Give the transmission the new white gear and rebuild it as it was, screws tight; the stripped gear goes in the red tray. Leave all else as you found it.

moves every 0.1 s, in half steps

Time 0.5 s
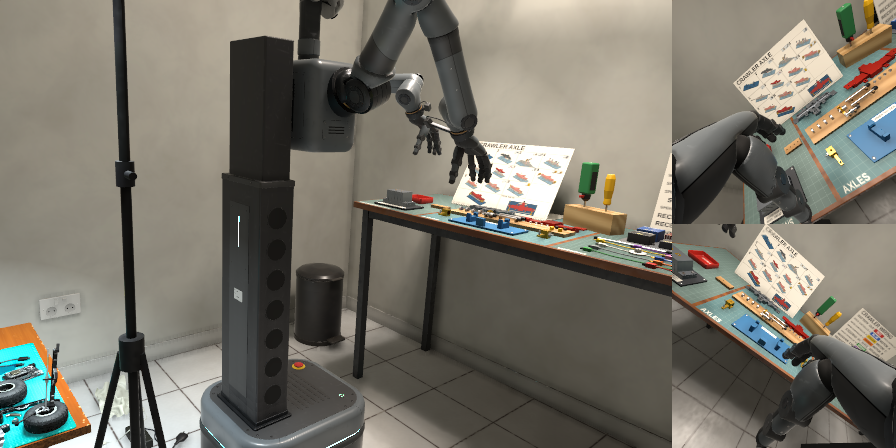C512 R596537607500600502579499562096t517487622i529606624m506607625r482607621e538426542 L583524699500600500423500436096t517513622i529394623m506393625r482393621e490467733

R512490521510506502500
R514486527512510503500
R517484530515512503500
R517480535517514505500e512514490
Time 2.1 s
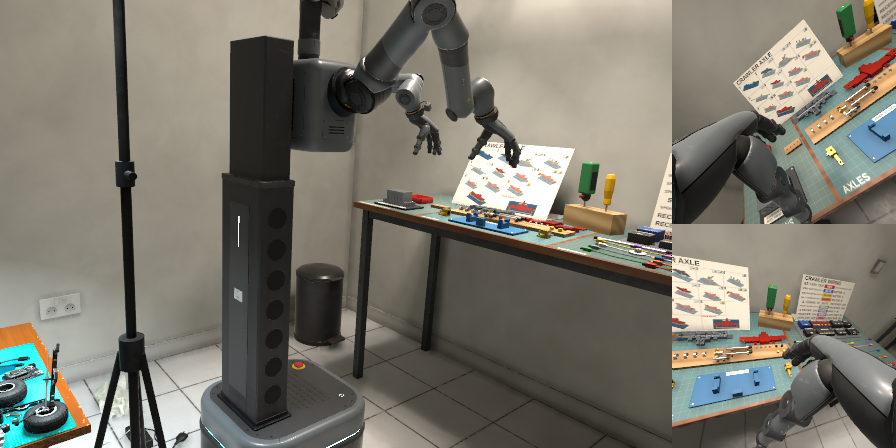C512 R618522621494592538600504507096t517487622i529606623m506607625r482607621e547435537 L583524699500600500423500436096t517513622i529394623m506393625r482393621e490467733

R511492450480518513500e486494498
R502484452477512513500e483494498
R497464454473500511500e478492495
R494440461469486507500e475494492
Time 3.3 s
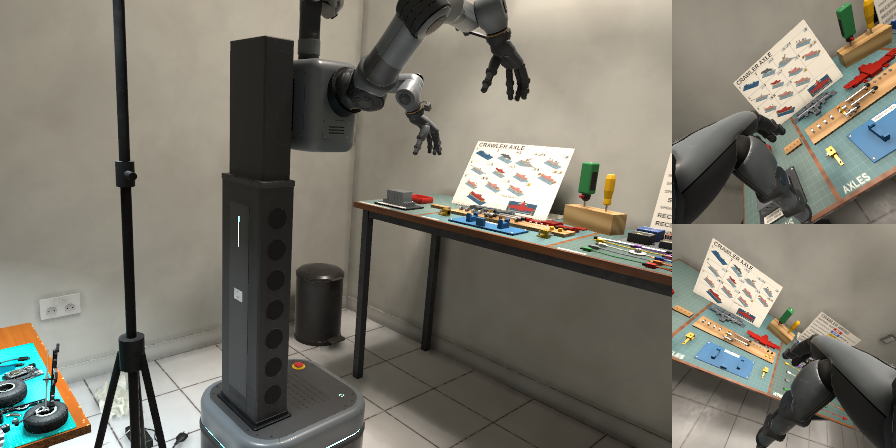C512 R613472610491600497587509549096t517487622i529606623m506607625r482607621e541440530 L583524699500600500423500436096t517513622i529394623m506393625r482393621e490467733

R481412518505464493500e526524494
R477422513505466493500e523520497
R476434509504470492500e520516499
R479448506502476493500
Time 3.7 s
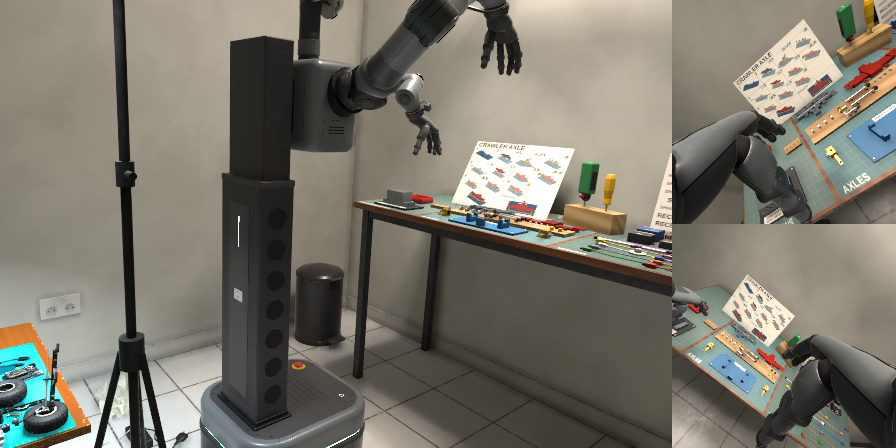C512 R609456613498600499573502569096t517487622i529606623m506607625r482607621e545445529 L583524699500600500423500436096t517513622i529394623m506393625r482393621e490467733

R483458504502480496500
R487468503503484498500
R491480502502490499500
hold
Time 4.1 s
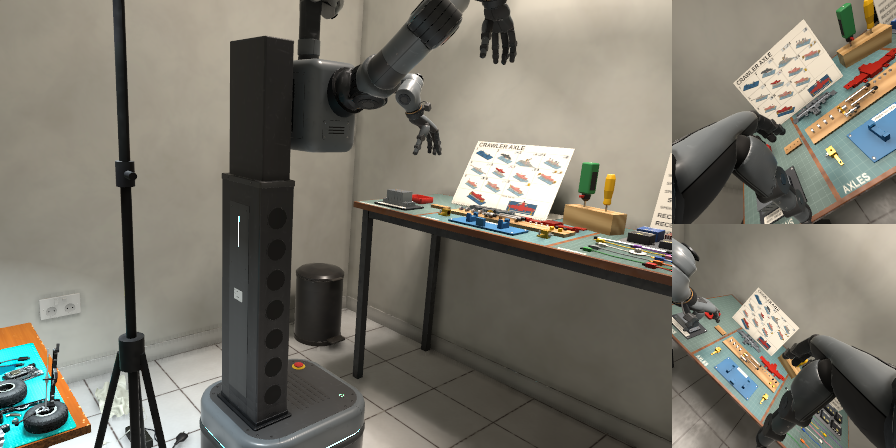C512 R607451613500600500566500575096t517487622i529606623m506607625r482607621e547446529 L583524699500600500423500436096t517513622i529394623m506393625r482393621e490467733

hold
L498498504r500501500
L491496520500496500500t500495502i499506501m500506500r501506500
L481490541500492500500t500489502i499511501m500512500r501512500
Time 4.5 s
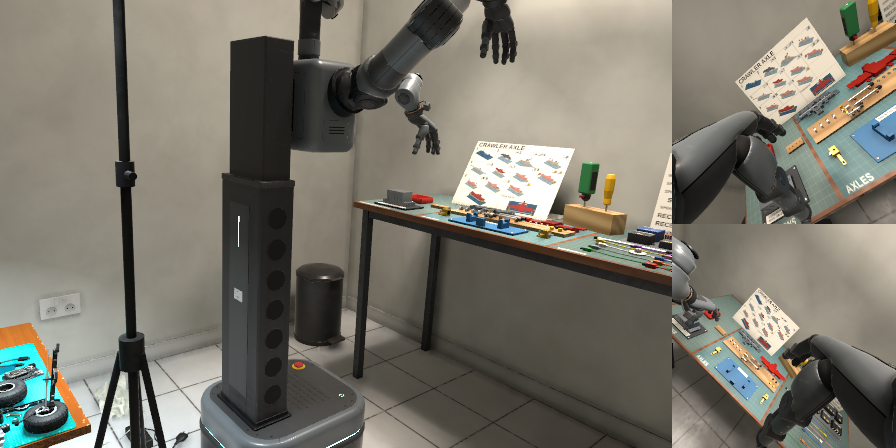C512 R607451613500600500565500576096t517487622i529606623m506607625r482607621e547446529 L583524701500600500424500435096t517512622i529396624m506395625r482395621e489467734

L473486565500488500500i499511501m500512500r501512500
L467482583502484499500t500489500i499512500m500512500r501512500
L462480590502480499500t500490500i499510500m500511500r501510500
L462480590503478500500t500491500i500504500m500505500r500505500
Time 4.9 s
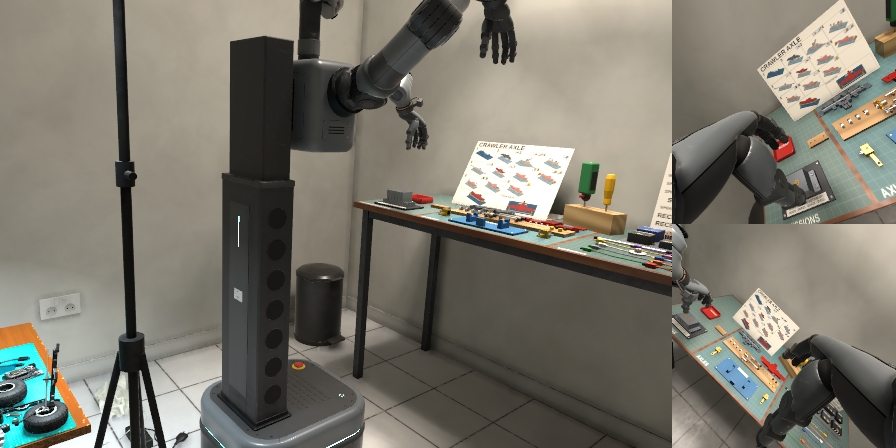C512 R606451613500600500565500576096t517487622i529606623m506607625r482607621e547446529 L575520720501600501433501426066t517495624i527413625m506413625r484413621e479465739

L463480588503476500500t500496500i500503500m500504500r500503500
L465480587503474500500t500499500i500501500m500501500r500502500
L463480588501472502500t500490500i499507500m500504500
L463480588501474502500t499500500i500501500m500501500
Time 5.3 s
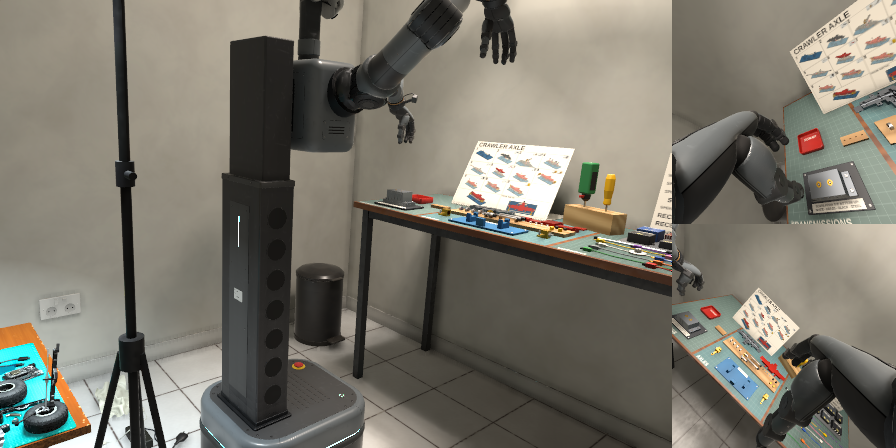C512 R607451613500600500566500576096t517487622i529606623m506607625r482607621e547446529 L568516736500600502447502415059t517491624i527416625m506415625r484415621e469462742

L464480590503474500500t500491499i500506499m500504499
L463480591503476500500t500503500i500498500m500499500
L463482588502478499500i500497500
L463482586502482499500t500505500
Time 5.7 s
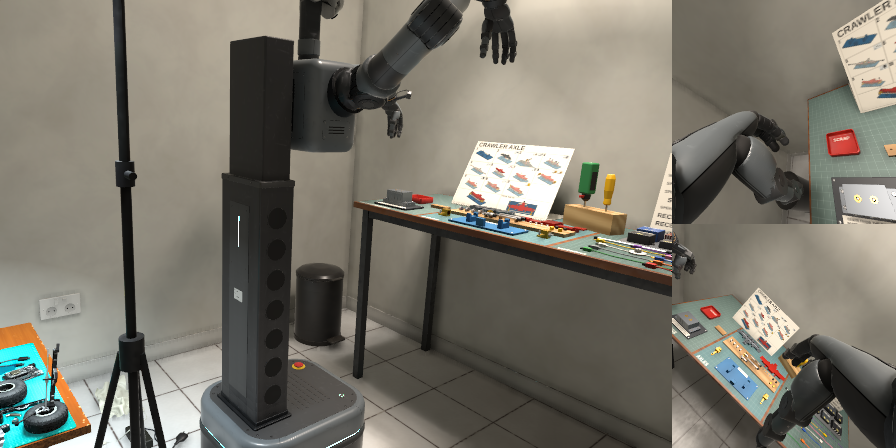C512 R606451613500600500566500576096t517487622i529606623m506607625r482607621e547446529 L561512756500600503463503407057t517489624i527417625m506416625r484415621e462461743

L469484571503486500500
L478488553501490502500
L490492529
hold
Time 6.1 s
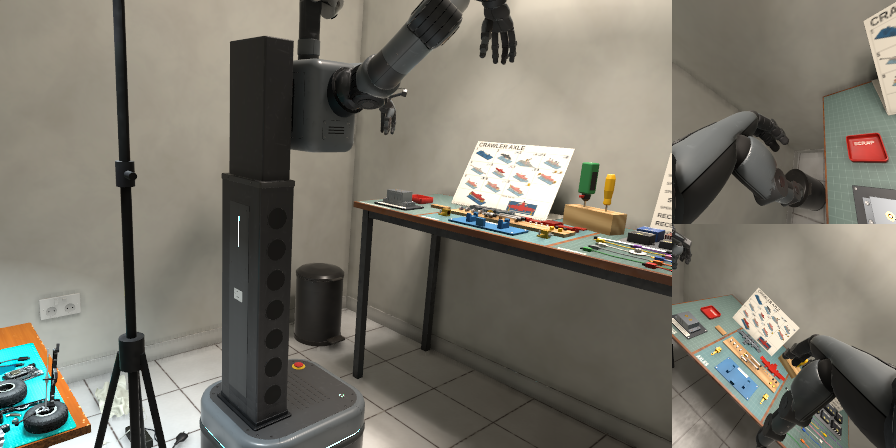C512 R606451613500600500566500576096t517487622i529606623m506607625r482607621e547446529 L556509768500600503470503405060t517491624i527415625m506415625r484415621e459461743

L500500500502500499500
L499500498
hold
B501500499
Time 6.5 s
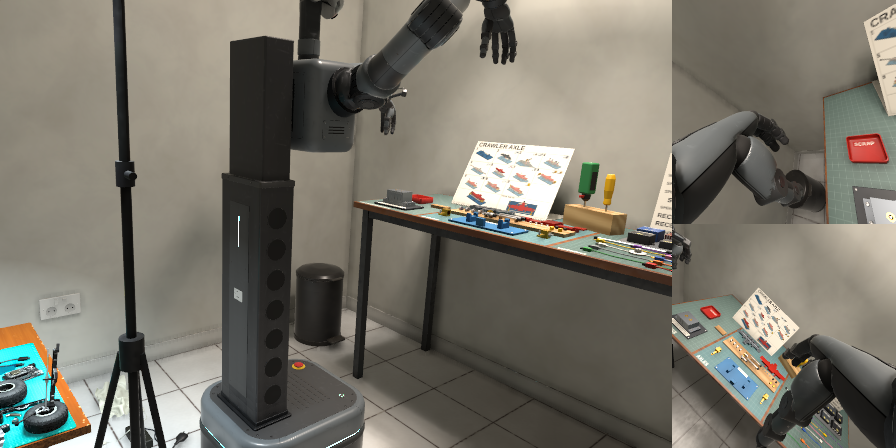C512 R606451613500600500566500576096t517487622i529606623m506607625r482607621e547446529 L556509768500600504470504405060t517491624i527415625m506415625r484415621e458461743

B505500493
B513500481
R504500499 L506502501 B522499465
L510504500 B531499451
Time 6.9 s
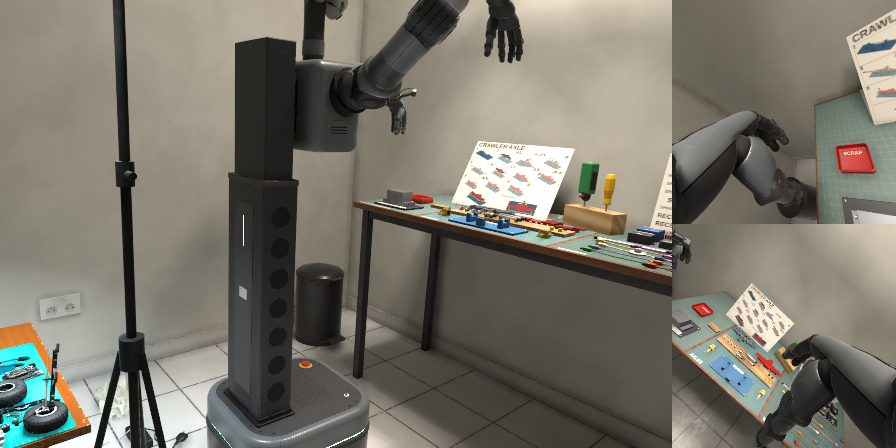C512 R610450607500600500571500571096t517487622i529606623m506607625r482607621e547446528 L571509765501600504463504407060t517491624i527415625m506415625r484415621e468461747

R510504500500500500500 B539498442
R506504498 B545497435
L504500499 B548497428
B550496426
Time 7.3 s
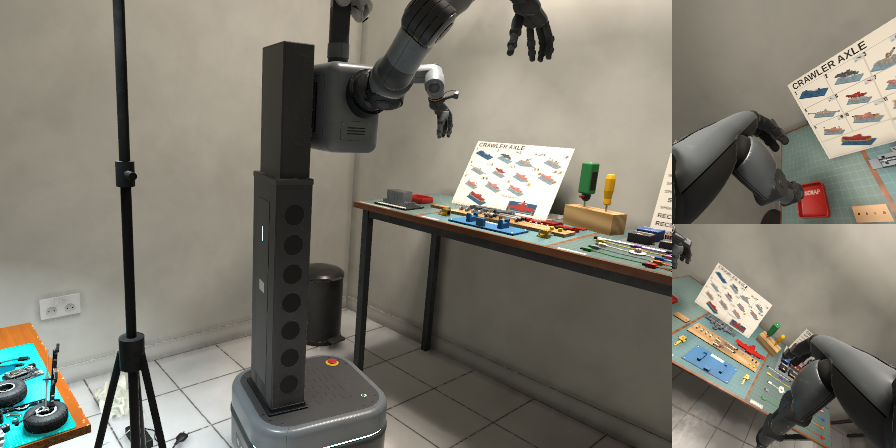C512 R622451590500600500583500555096t517487622i529606623m506607625r482607621e543446525 L615509752501600504446504416060t517491624i527415625m506415625r484415621e509461754

B551496426
B550496427
B546497434
B541497441
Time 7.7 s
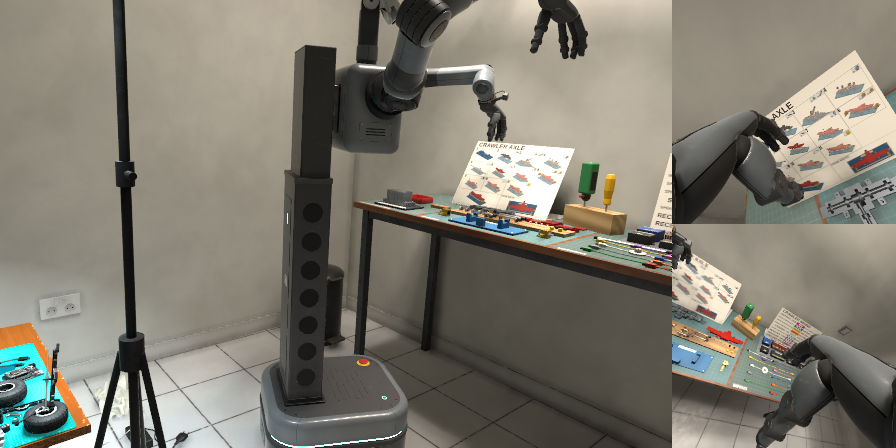C512 R630451571500600500592500538096t517487622i529606623m506607625r482607621e539446523 L654509732502600504430504428060t517491624i527415625m506415625r484415621e556461754

B534498451
B526499462
L494498502 B517499476
R495498504 L494498505 B508499488
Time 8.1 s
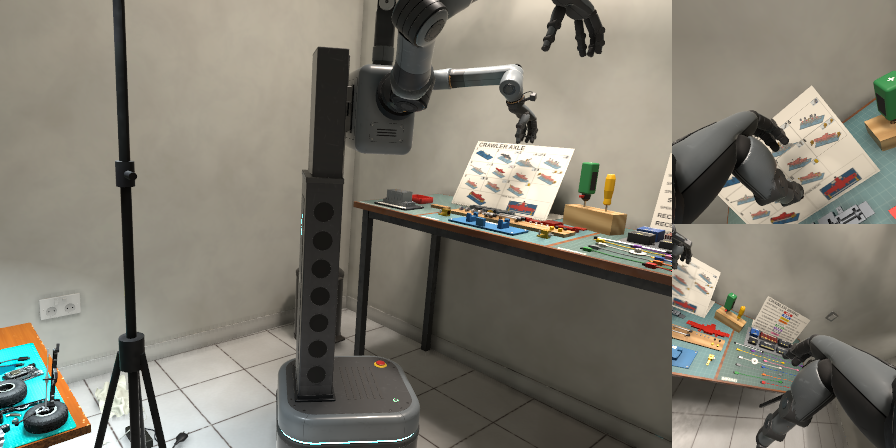C512 R634451558500600500596500527096t517487622i529606623m506607625r482607621e537446522 L677509715502600504422504437060t517491624i527415625m506415625r484415621e581461749

L492498506 B502499490
B500499477
L496498498 B500499457
R499500493 L502498490 B500499440
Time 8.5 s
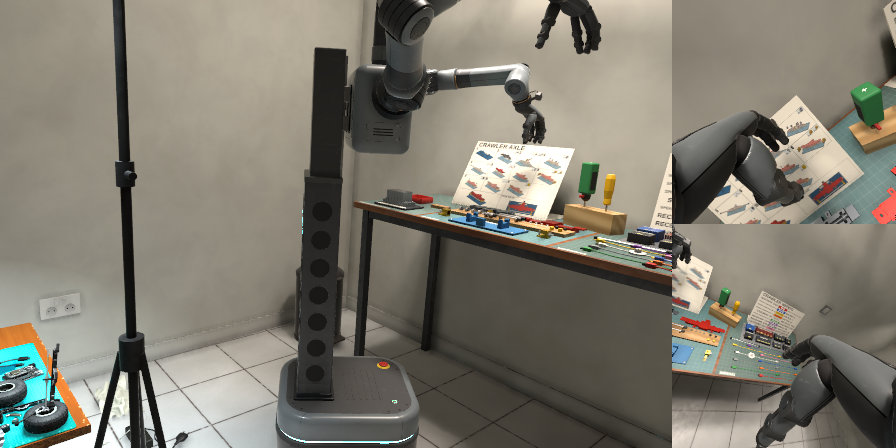C512 R626450551500600499598500519096t517487622i529606623m506607625r482607621e531446521 L682509703503600503417504444060t517491624i527415625m506415625r484415621e588461746

B500499435
B500499438
B499499449
L498500507 B499499464
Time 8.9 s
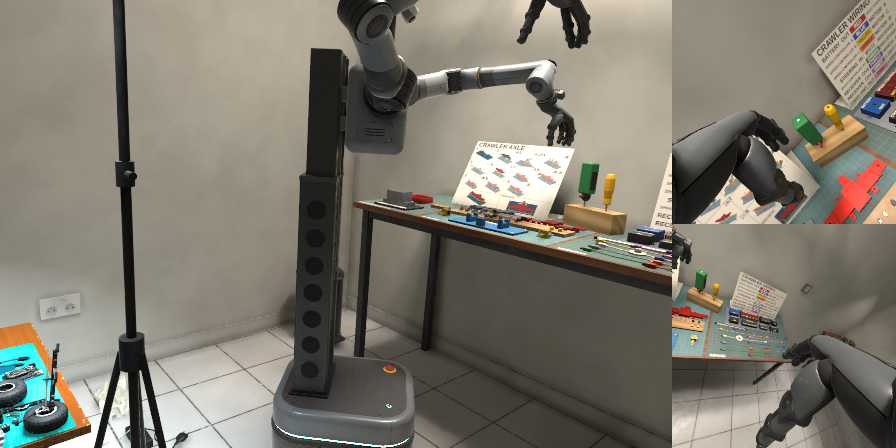C512 R610451532500600500600500502096t517487622i529606623m506607625r482607621e509446521 L691509673503600503409504459060t517491624i527415625m506415625r484415621e607461731

R499498508 B500499483
L502502506
R507502502 L504502505
R504500502
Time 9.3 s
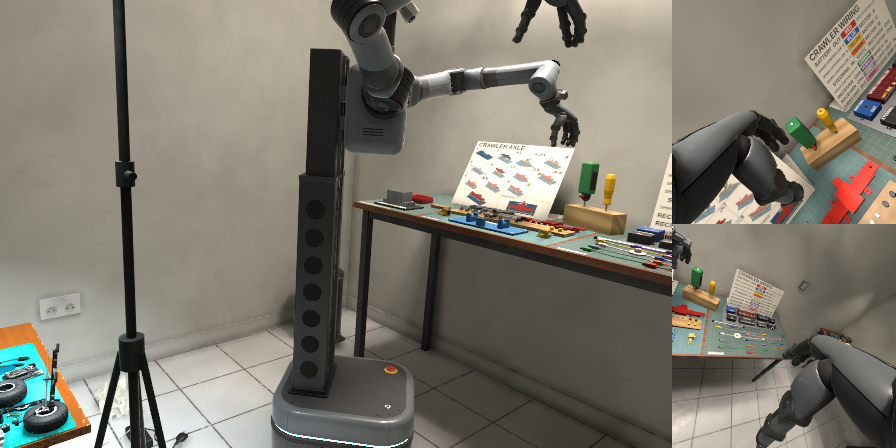C512 R609451531500600500600500500096t517487622i529606623m506607625r482607621e506446521 L692509671503600503408504460060t517491624i527415625m506415625r484415621e609461728

hold
hold
L497500500
hold
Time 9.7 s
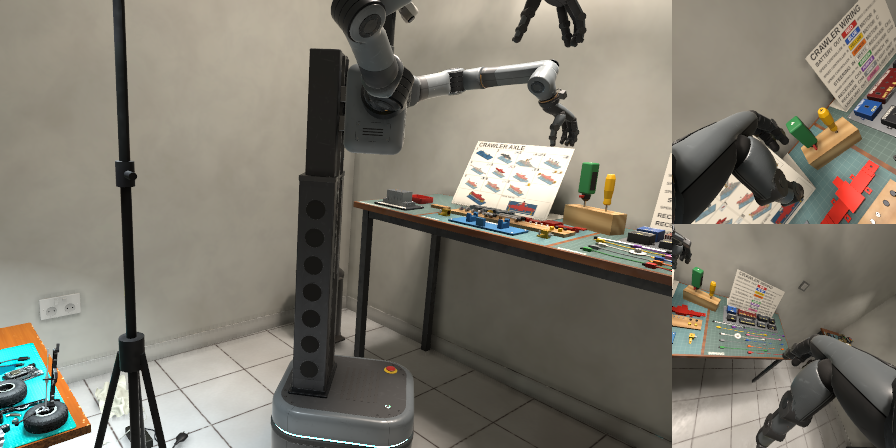C512 R608451532500600500600500501096t517487622i529606623m506607625r482607621e506446521 L691509672503600503408504460060t517491624i527415625m506415625r484415621e609461729

hold
hold
L521506507
L546514512
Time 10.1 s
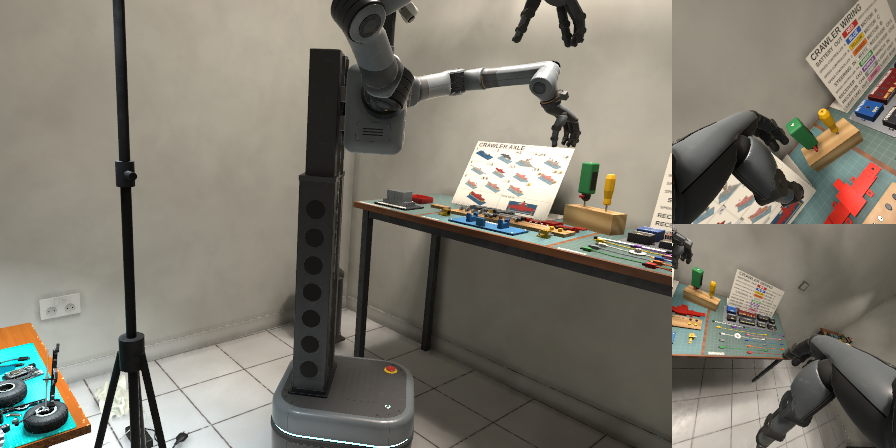C512 R608451532500600500600500500096t517487622i529606623m506607625r482607621e506446521 L694510672503600503408504460060t517491624i527415625m506415625r484415621e609461728

L572524517
L592530522
L598532524
L596530523
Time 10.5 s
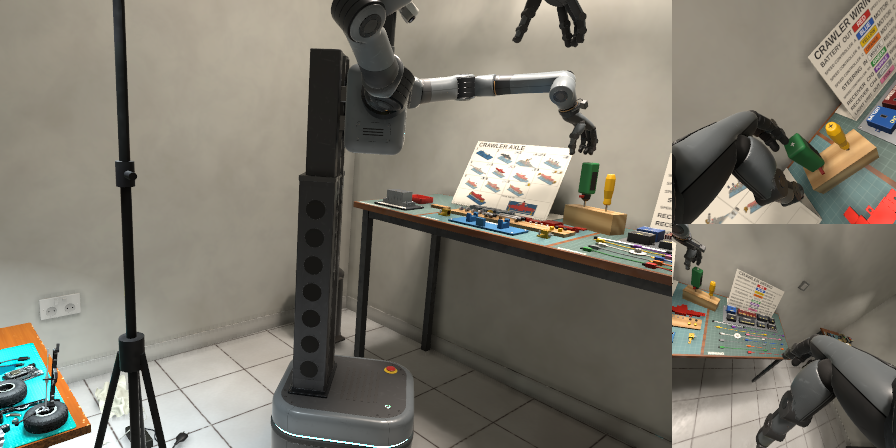C512 R609451531500600499600500500096t517487622i529606623m506607625r482607621e506446521 L711515676502600503408503460060t517491624i527415625m506415625r484415621e616466720

L579524519499498498500
L557518516
L530508509
L511502504
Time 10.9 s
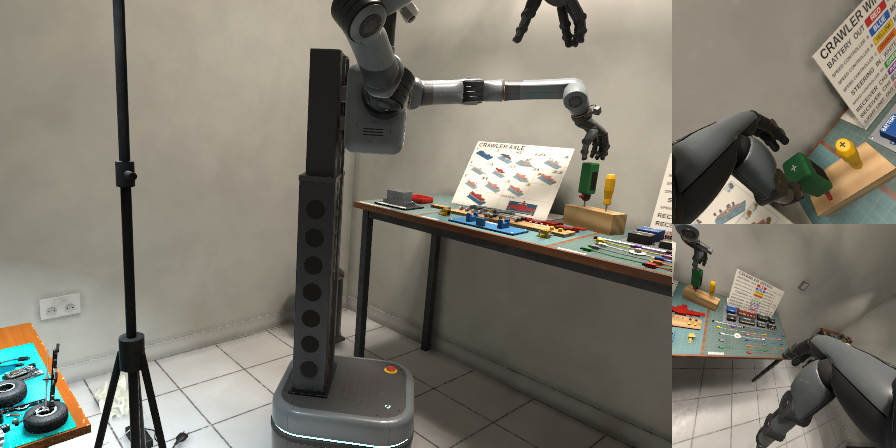C512 R609451531500600500600500500096t517487622i529606623m506607625r482607621e506446521 L724519679502600502409503459060t517491624i527415625m506415625r484415621e620470709

hold
L500500500
hold
L500502500
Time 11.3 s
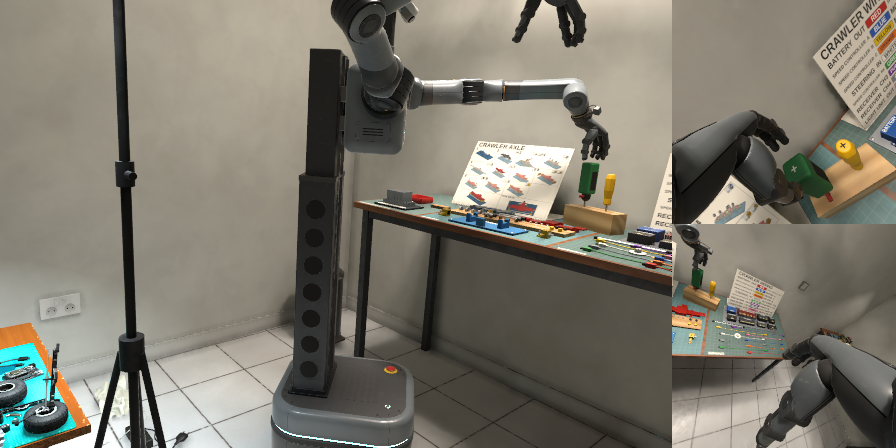C512 R608451532500600500600500500096t517487622i529606623m506607625r482607621e506446521 L724519679503600502409504459060t517491624i527415625m506415625r484415621e620470709

L500516500
L500536500498500501500
L499558498
L500572500
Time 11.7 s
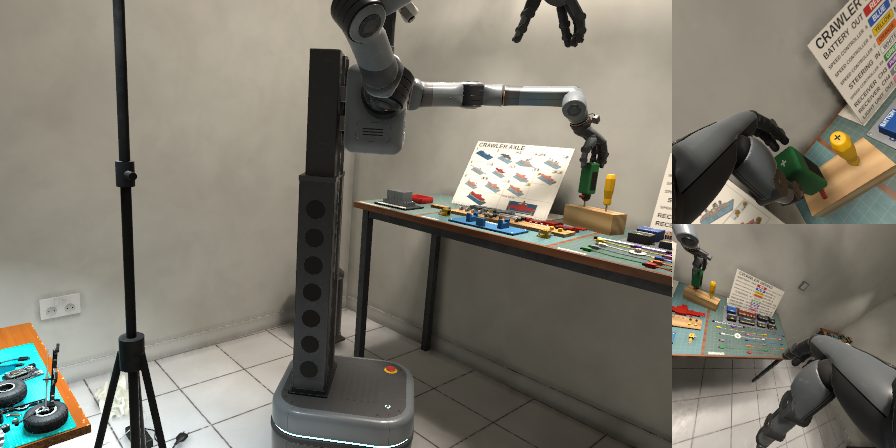C512 R608451532500600500600500500096t517487622i529606623m506607625r482607621e506446521 L724528679502600502409503459060t517491624i527415625m506415625r484415621e620473709

L500580500
L500576500
L498552501
L498526501
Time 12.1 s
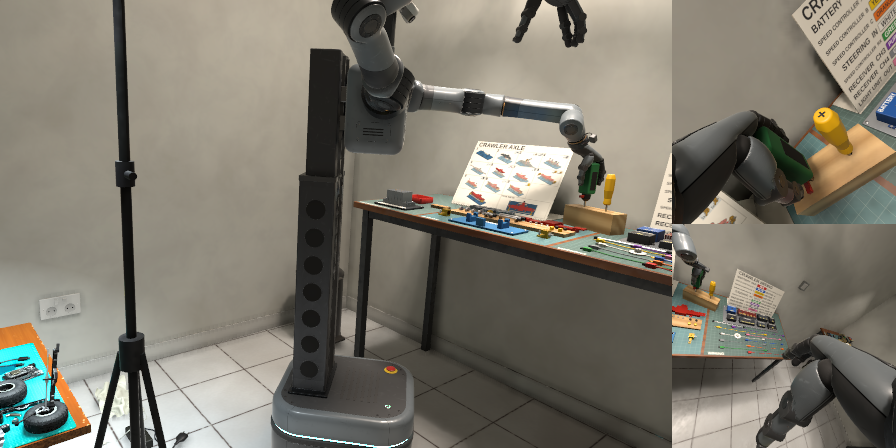C512 R609451531500600500600500500096t517487622i529606623m506607625r482607621e506446521 L724542679502600502409503459060t517491624i527415625m506415625r484415621e621479708

L498508501
hold
hold
R501500502
R500500500 L502500499t500497500i500503500m500503500r500503500
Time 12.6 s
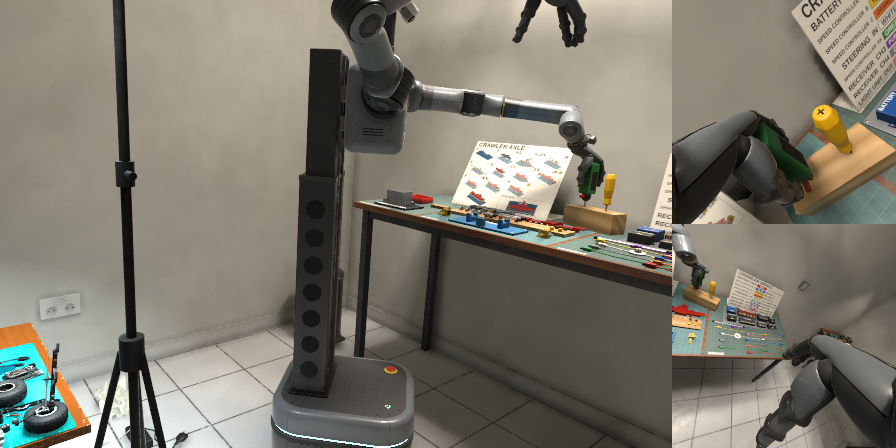C512 R609451532500600500600500500096t517487622i529606623m506607625r482607621e506446521 L724542679503600502409503459060t517491624i527415625m506415625r484415621e621480708

Lt500495500i500505500m500505500r500505500
Lt500495500m500505500r500505500
Lt500501500i500505500m500505500r500505500
Li500505500m500505500r500505500
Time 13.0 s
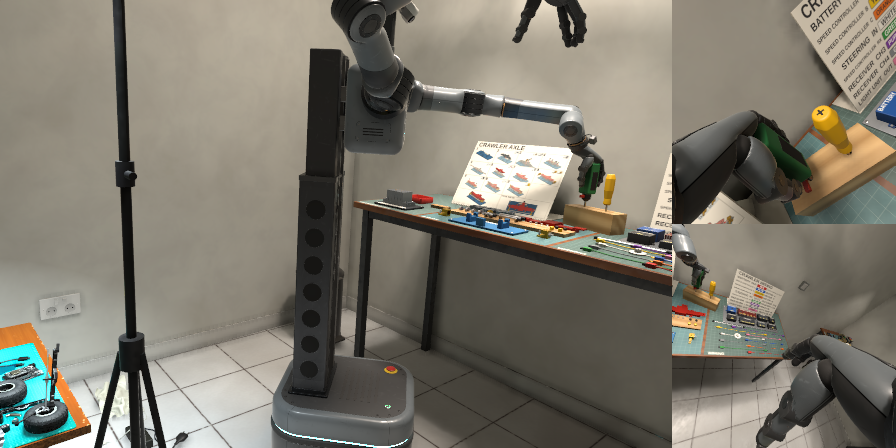C512 R609451531500600500600500500096t517487622i529606623m506607625r482607621e506446521 L724542679503600502409503459051t517487624i527420625m506421625r485421621e621480708

Li500505500m500505500r500505500
Li500505500m500505500r500505500
Li500505500m500505500r500505500
Li500499500m500505500r500505500
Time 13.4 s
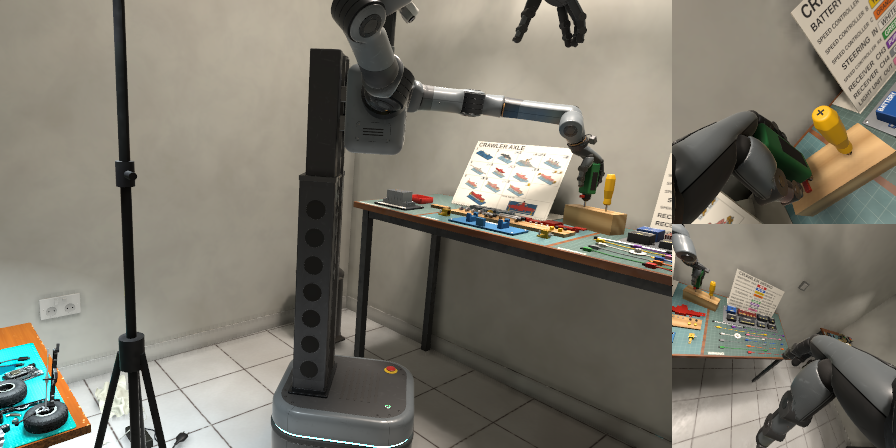C512 R609451531500600500600500500096t517487622i529606623m506607625r482607621e506446521 L724542679503600502409503459047t517490624i526427625m506427625r485427621e621480708

Lt500498500i500501500m500501500r500505500
Lt501483498i499508498m500503498
Lt502468494i499517496m500508497
Lt503462489i498522494m500512496
